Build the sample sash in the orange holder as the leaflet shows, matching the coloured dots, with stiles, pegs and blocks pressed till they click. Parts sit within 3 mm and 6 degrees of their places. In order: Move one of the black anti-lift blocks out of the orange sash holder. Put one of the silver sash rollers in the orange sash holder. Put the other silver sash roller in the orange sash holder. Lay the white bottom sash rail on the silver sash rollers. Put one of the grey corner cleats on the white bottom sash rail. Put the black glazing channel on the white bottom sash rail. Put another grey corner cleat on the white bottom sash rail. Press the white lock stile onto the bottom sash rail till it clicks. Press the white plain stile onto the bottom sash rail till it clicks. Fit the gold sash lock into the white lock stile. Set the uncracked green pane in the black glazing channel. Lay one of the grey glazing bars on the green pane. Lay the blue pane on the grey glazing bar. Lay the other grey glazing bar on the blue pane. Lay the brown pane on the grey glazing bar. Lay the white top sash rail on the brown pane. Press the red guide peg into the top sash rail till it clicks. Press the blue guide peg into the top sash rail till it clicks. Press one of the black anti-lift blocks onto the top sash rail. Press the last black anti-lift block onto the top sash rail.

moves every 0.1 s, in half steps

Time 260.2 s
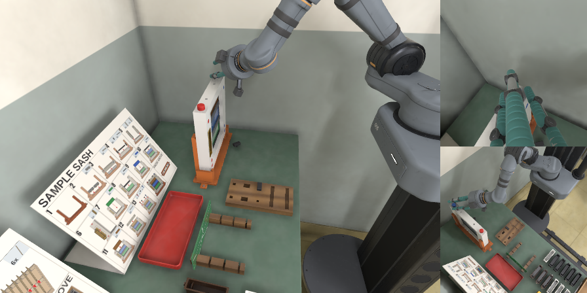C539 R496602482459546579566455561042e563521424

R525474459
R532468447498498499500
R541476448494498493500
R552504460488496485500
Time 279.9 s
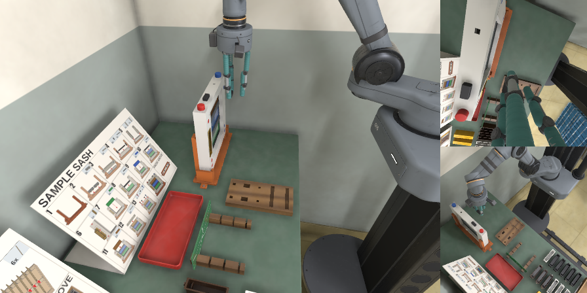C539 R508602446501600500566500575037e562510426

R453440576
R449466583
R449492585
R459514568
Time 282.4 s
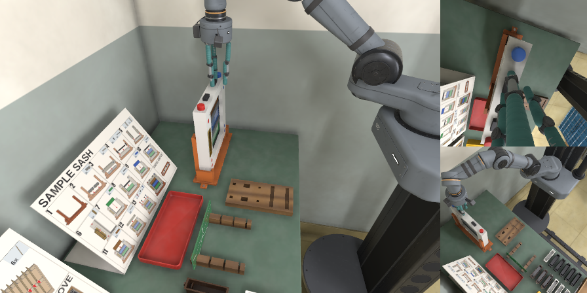C539 R496604467500600500568500574037e547526439

hold
hold
hold
R500518500
R500510500
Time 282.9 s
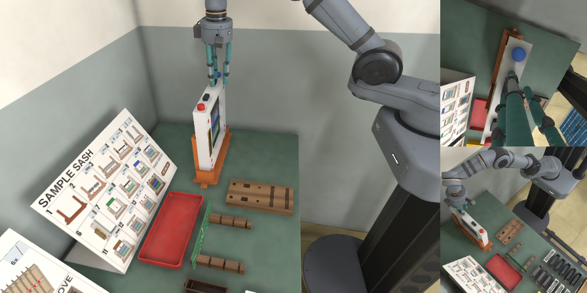C539 R496604467499600500568500574037e548526439

R500502500
R500496500
R500494500
hold
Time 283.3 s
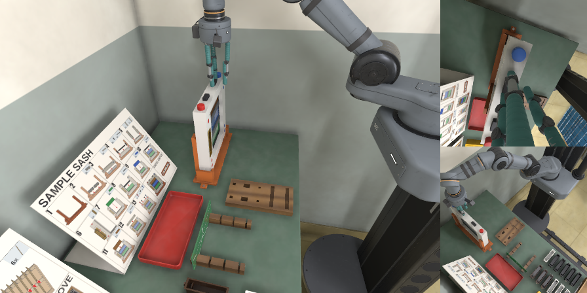C539 R496604467502600500567499574037e547527439

hold
R500498500
R500500500
hold
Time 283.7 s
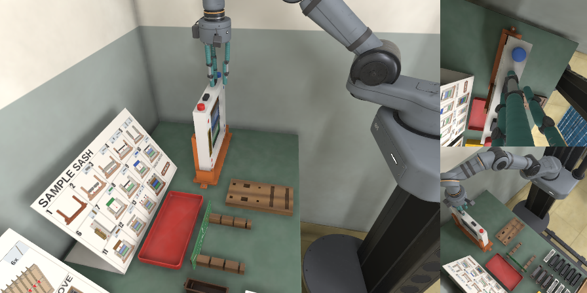C539 R496604467501600500567499574037e547527439

R500500500500500500513
hold
hold
hold
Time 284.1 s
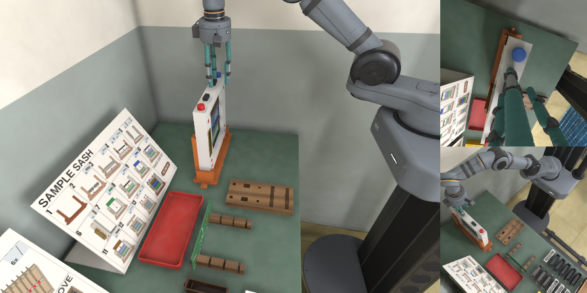C539 R496604467501600500567499574051e547527439

hold
hold
R502480500
R502456500
R504442499
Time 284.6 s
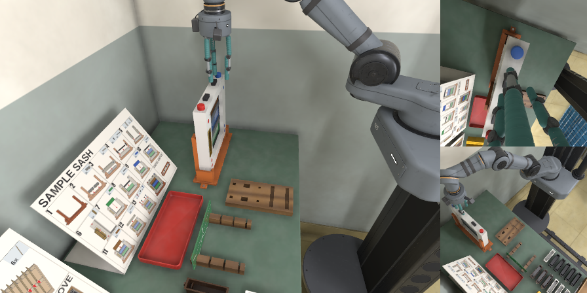C539 R496598467501600500567499574050e547526439

R510444498
R528450495
R545460491500500500540
R549468490500500500540
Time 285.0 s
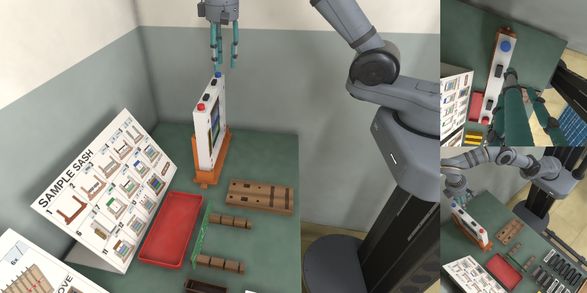C539 R502588465501600500567499574054e552520437

R539478490500500498540
R519490495500500498540
R506500499498498499540
R500502500498500499536
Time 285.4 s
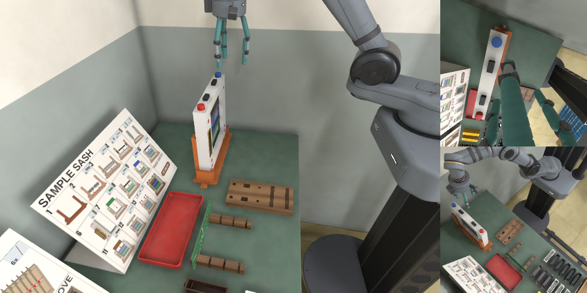C539 R506586465501600499567500574087e557516436

hold
R500500500
hold
hold
